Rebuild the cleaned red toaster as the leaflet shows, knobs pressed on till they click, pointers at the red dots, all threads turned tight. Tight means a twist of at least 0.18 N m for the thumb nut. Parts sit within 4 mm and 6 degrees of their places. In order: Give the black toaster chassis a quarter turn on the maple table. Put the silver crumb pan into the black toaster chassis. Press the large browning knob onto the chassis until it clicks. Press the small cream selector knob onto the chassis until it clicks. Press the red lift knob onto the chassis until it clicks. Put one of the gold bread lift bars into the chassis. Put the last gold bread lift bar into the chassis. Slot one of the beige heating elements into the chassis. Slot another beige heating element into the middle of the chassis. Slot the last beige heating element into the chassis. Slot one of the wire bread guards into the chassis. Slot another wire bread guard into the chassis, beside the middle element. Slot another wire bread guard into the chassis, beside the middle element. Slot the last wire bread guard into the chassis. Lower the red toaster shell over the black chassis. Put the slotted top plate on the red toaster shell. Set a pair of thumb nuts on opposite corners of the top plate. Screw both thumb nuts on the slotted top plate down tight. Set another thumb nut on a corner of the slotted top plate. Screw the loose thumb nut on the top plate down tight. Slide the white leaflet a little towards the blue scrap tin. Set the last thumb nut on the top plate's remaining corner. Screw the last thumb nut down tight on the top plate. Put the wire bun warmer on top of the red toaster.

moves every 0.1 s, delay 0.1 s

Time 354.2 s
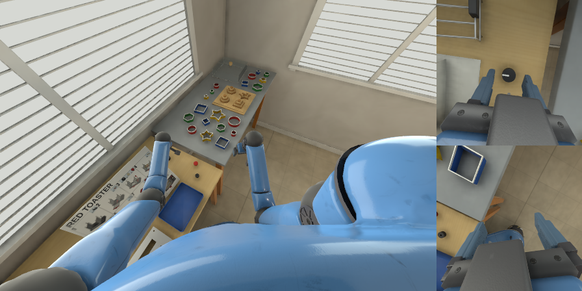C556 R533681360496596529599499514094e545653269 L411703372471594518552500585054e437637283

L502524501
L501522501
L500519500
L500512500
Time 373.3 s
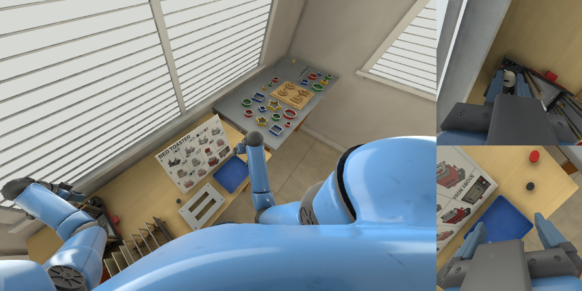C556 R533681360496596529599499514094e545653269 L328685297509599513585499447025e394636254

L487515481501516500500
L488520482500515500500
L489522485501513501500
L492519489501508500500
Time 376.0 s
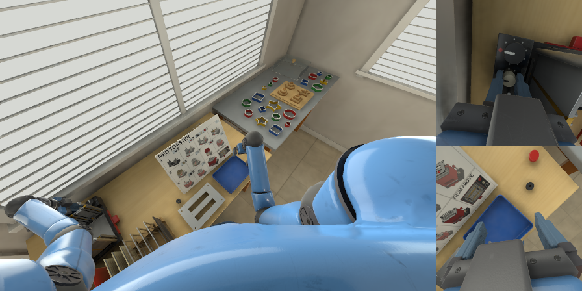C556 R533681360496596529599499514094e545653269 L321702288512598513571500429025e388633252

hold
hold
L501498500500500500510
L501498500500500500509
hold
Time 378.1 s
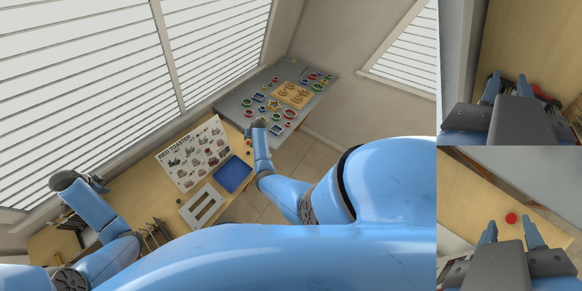C556 R552702403500594534600501497050e548643303 L363680309487597520579523444034e428652244

L529503495502497504500
R499499499500501500500 L518503497502498502500
R499500500 L509502499
hold
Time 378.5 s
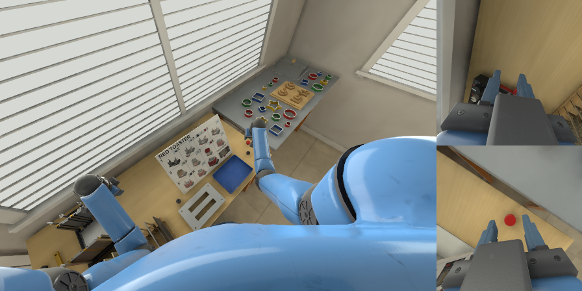C556 R552702403501594534600501497050e548643303 L375681307481596522580528448034e435653238

L500500500500500500500
hold
hold
hold
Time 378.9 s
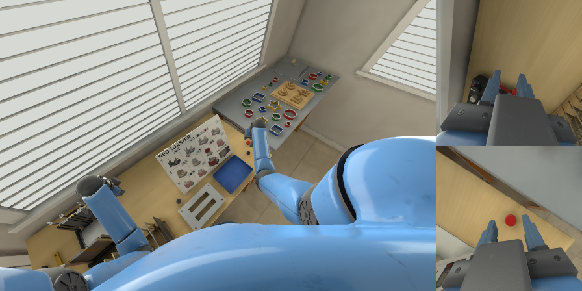C556 R552703403501594534600500497050e548643303 L375681307481596522580528448034e436653238

R500499499
hold
hold
hold
R500510500
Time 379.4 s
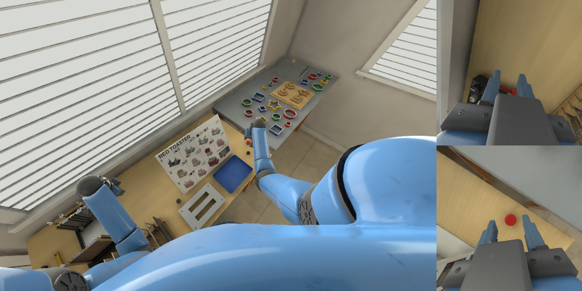C556 R552702403501594534600500497050e548643303 L375681307481596522580528448034e436653238

R500521500500499499500
R500525500
R500524500
R500519499
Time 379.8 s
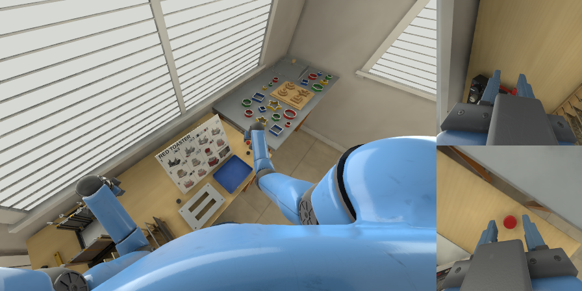C556 R552711403501594534600500497050e548642305 L375681307481596522580528448034e436653238

R500512499
R500506500
hold
hold
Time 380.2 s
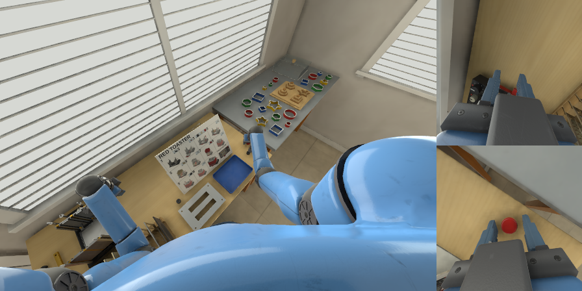C556 R552716403501594534600500497050e548641305 L375681307481596522580528448034e436653238

R500499499500500500460
R500500499500500500460
R500500500500500500460
hold
R500499500500500500463
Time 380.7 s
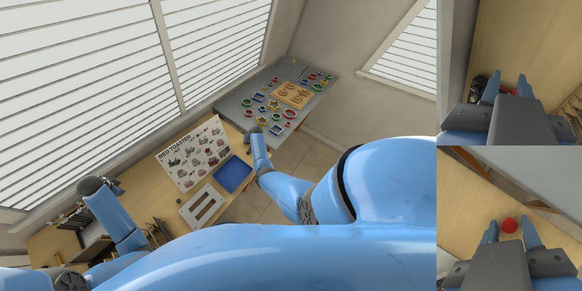C556 R552716403501594534600500497030e548641305 L375681307481596522580528448034e436653238

hold
hold
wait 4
R500490500 L500490500
R497479500 L500482500
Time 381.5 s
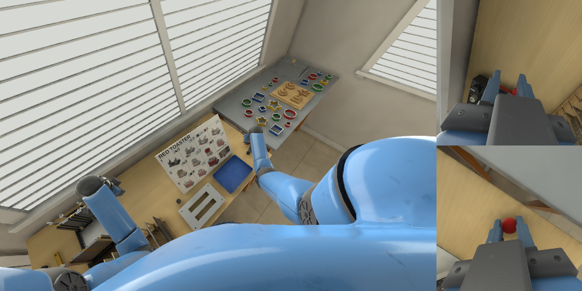C556 R552716403501594534600500497028e548642305 L375680307481596522580528448034e435653238

R487470499500499500500 L500482499
R477464498500498500500 L500487499
R472460499500498500500 L500493500
R469459500500497500500
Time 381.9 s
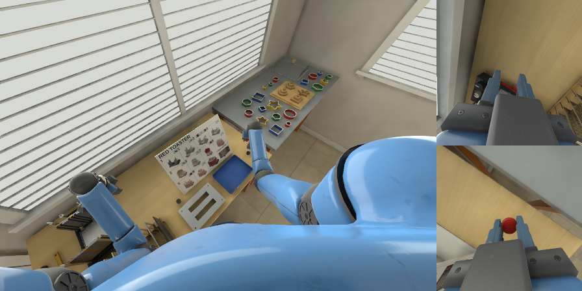C556 R545701402501594535600500499028e545643302 L375673307481596522580529448034e433653240

R468460500500497500500
R469460499500497501500
R469460499500496501500
R468460499500496500500
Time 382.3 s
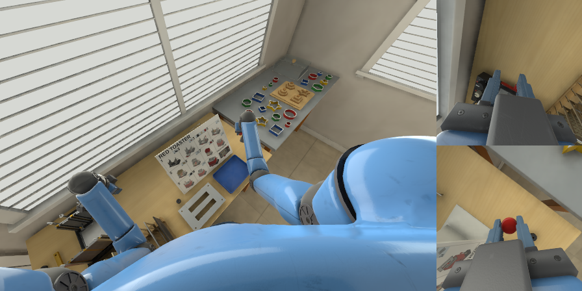C556 R531683402499594535600500504028e540642304 L375673307481596522580528448034e434653240

R467460498499497500500
R467461497499497500500
R467462496500496500500
R467462496500496501500
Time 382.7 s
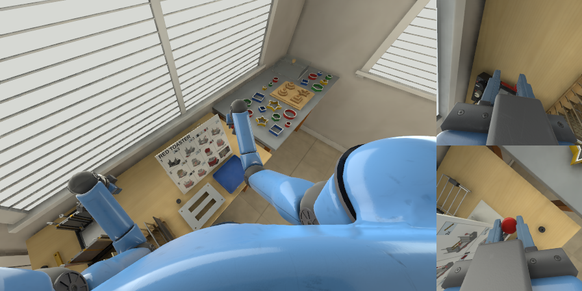C556 R515664401497594535599500510028e534639308 L375673307481596522580528448034e434653240

R466461495500497501500
R467462495500497500500
R469467495500496500500
R472472495500496500500
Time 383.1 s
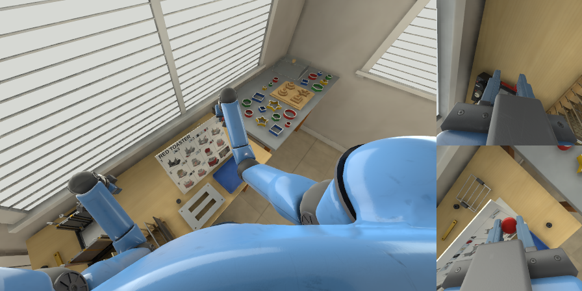C556 R502649399495594535599500515028e526633314 L375673307481596522580528448034e434653240

R478481496
R486489498500498500500
R494495499
hold
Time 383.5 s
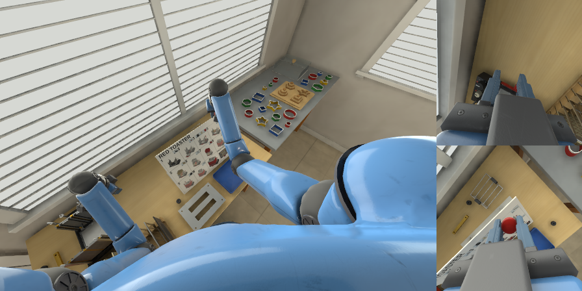C556 R493641398494594534598500519028e523631316 L375673307481596522580528448034e434653240

R500500500
hold
B500501501
B499504506
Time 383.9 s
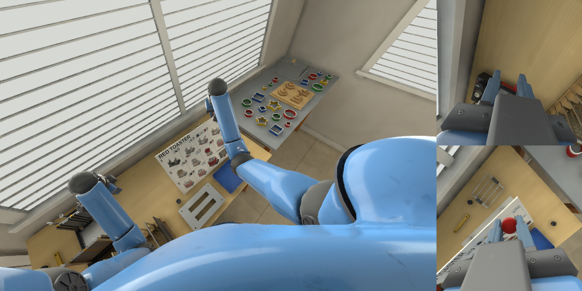C556 R493642398493594534598500519028e522631316 L375673307481596522580528448034e433653240

B498509516
B496514527
R497498498 B494520537
B493526547
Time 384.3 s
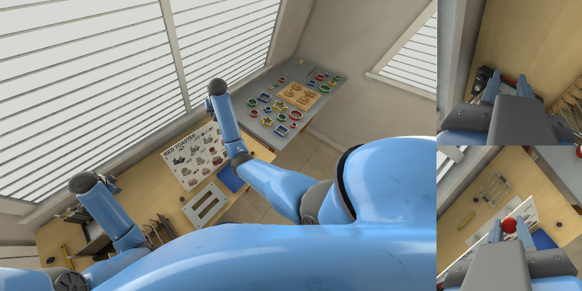C556 R493642397493594534598500519028e519630315 L375673307480596522580529448034e431653237

B492531556
B490534563
B489536568
B488539573
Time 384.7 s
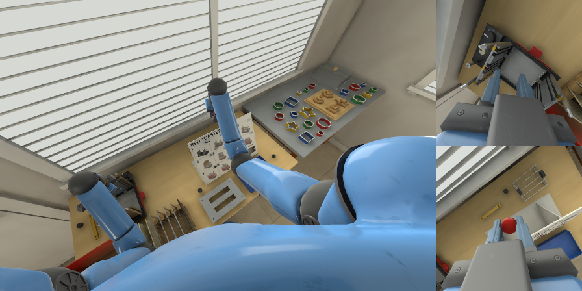C556 R493642397493594534598500519028e518630315 L375673307481596522580528448034e431653236

B488540575
B488541577
B488541576
B488539573
